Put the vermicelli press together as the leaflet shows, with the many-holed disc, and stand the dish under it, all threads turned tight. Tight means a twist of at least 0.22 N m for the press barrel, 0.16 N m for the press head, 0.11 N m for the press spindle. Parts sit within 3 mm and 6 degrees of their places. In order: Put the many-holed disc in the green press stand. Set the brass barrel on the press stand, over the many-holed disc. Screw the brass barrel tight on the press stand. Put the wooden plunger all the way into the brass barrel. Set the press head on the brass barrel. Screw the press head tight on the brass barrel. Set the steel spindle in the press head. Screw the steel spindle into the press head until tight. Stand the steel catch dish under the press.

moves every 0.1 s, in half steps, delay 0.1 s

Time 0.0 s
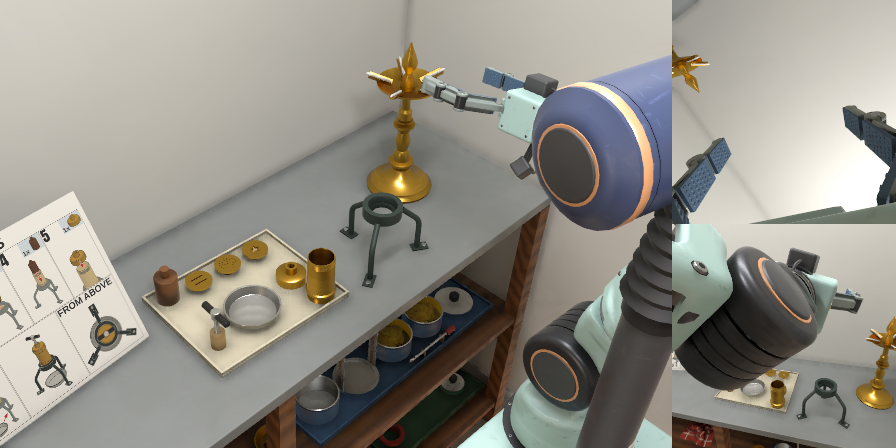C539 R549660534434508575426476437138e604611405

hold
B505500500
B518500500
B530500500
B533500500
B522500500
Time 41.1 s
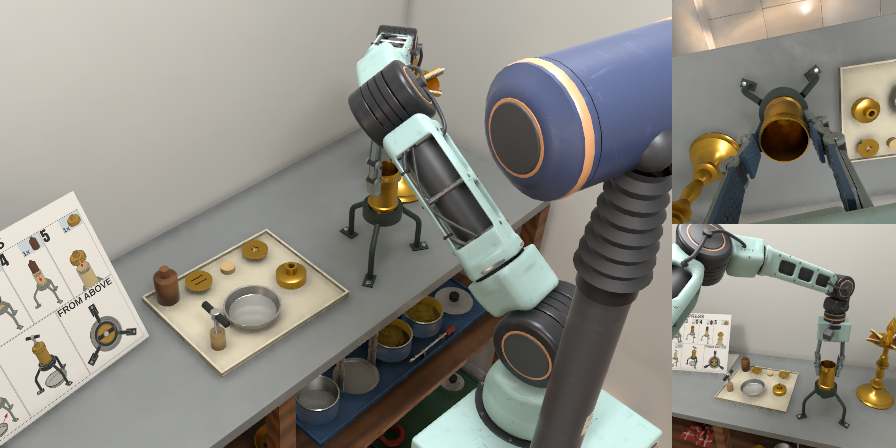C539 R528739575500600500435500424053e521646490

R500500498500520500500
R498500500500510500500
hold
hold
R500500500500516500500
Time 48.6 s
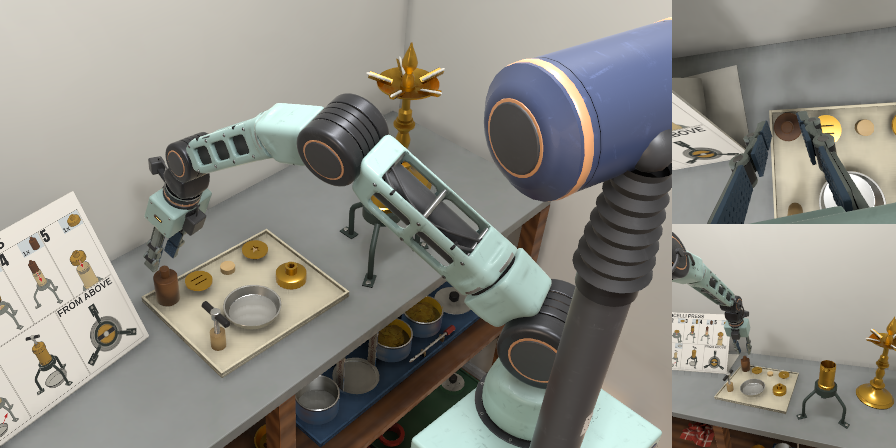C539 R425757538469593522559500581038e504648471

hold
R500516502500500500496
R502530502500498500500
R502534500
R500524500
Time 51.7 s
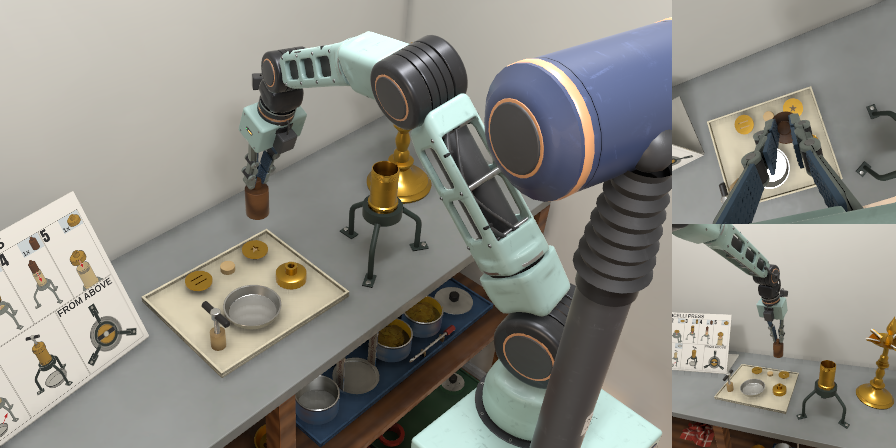C539 R470727562478593528579500561017e528627473

R580440528500514500500e531476488
R584442528500514498500
R584446524500516498500
R592456523500518500500
R597466520500518500500
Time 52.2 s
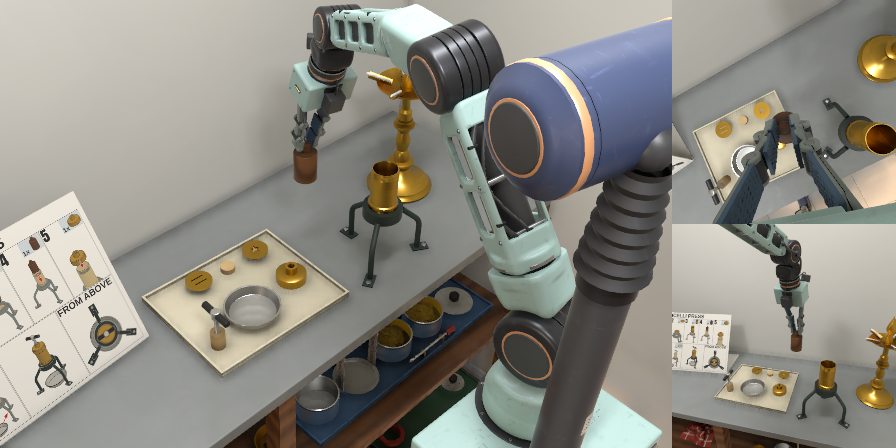C539 R493711570482593531587500550017e537620470

R599476516502518500500
R600484511502518500500
R598490508502518500500
R588496509502516500500
R557510507500510500500
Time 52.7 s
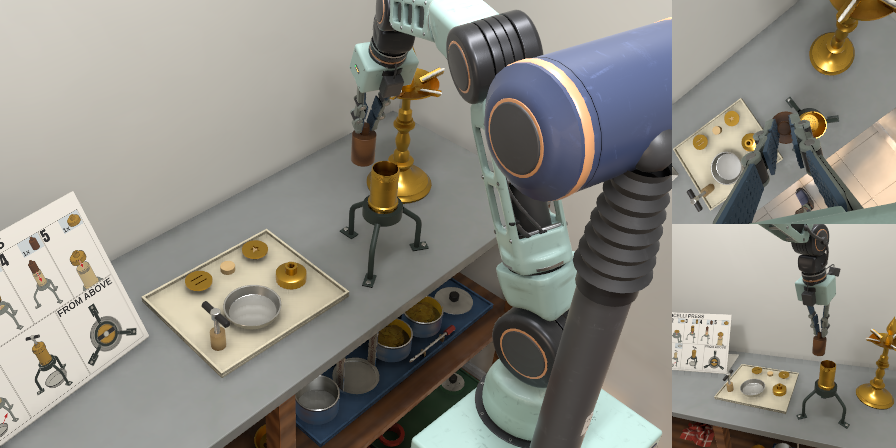C539 R520704573487593535594500534017e548615466

R531524502500506500500
R512518500
R502506500
hold
hold
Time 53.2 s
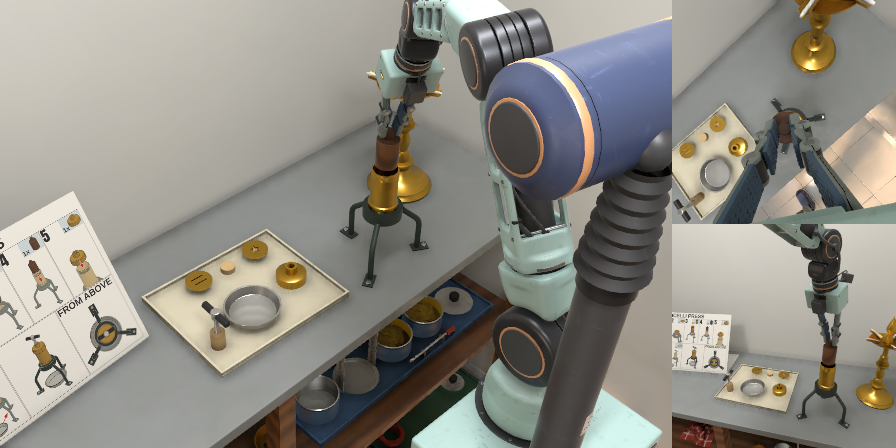C539 R529708574489593536596500529017e550614466

hold
hold
R500502500
R500506500
R500510500
R500510500
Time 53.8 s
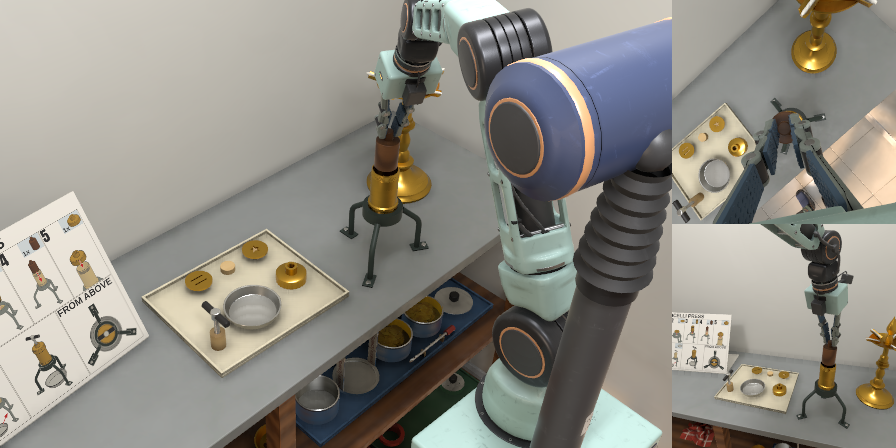C539 R529709574489593536596500529017e549615467

R500512500
R500512500
R502512500
R502508500
R500506500
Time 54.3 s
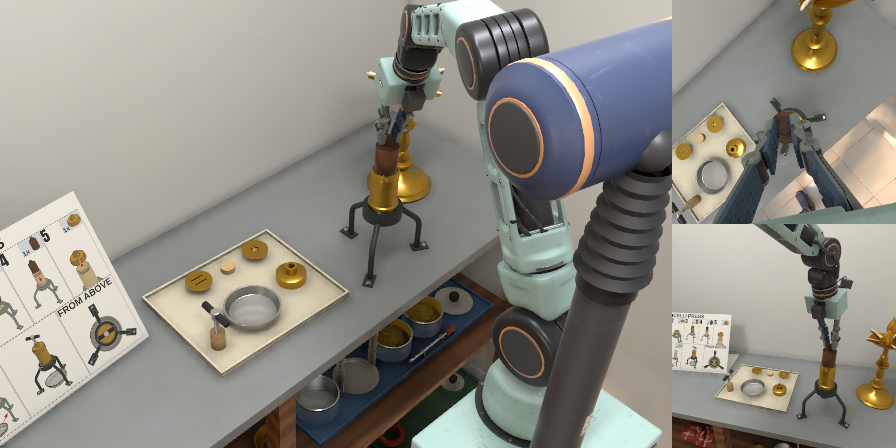C539 R529712575489593536596500529017e549615468

hold
hold
hold
R500518498
R500538498
R500548500
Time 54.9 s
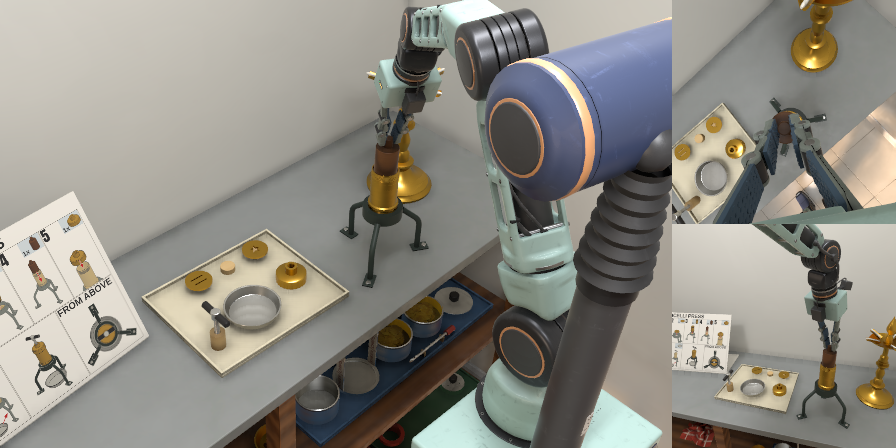C539 R529713575489592536596500529017e549615468

R500548500
R500546500
R500540498498500500510
R500524498498500500509
R500508500
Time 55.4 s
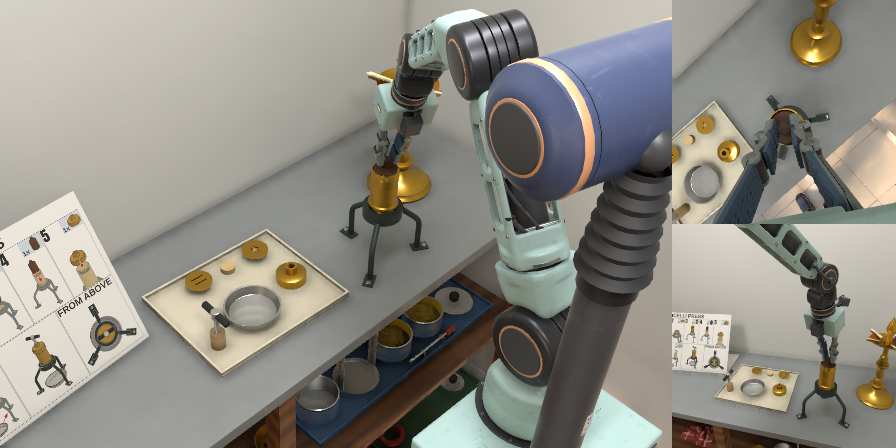C539 R529725574489593536596500529018e547618472

hold
hold
hold
hold
R498494502492500497500
R499490504483500494500
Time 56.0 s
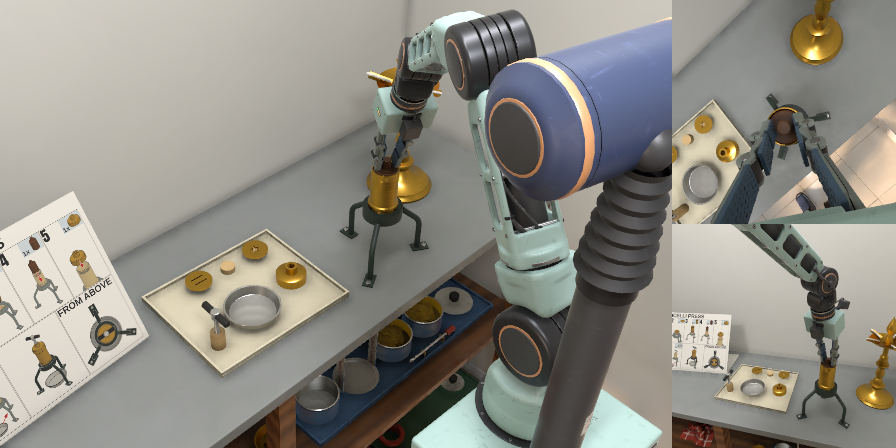C539 R529726574489593535596501529026e547618473

R497488506475500491500
R497486506470500490500
R499486506477500491500
R499490504483500494500
hold
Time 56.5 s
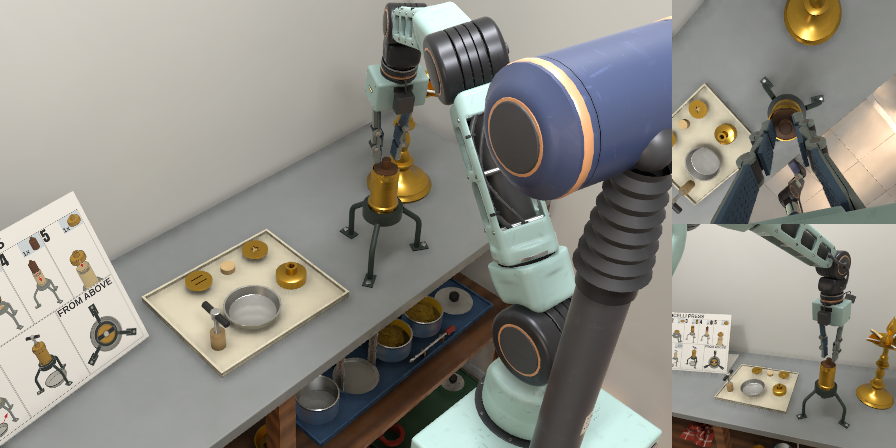C539 R528722576497599514596499529026e542625482

R500500500498500500500
hold
R500500500500500500474
hold
hold
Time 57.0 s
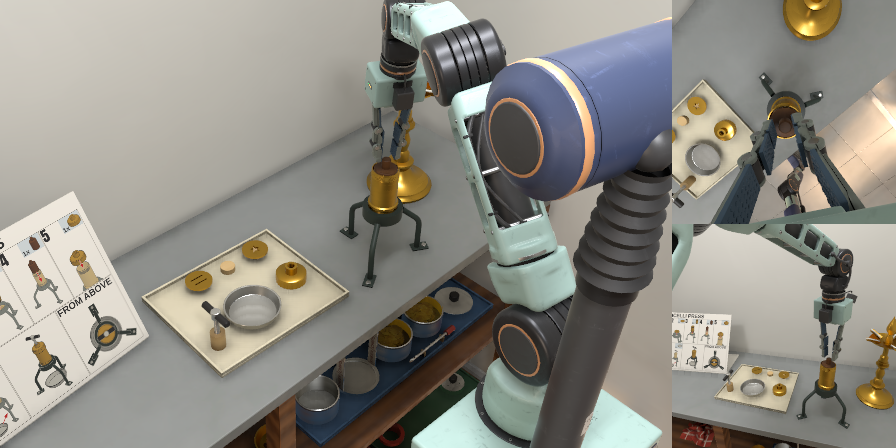C539 R528722576497599511596500529019e541627484

hold
hold
hold
R500504500496500499500
R500512498488500498500
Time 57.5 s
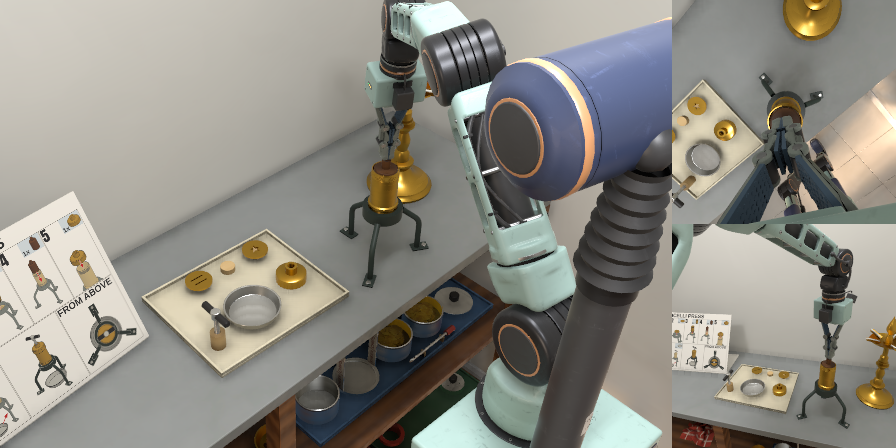C539 R528722576497599511596500529000e541627484

R500520500483500496500
R500522500487500496500
R500526498492500497500
R500530498
R502534500
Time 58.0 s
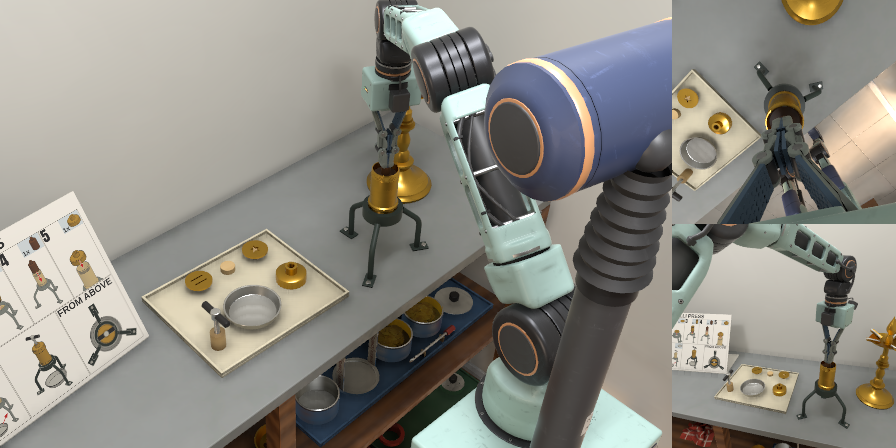C539 R528727576500600500596500529000e539633491

R502532500
R500526500
R500518500
R500512500
hold
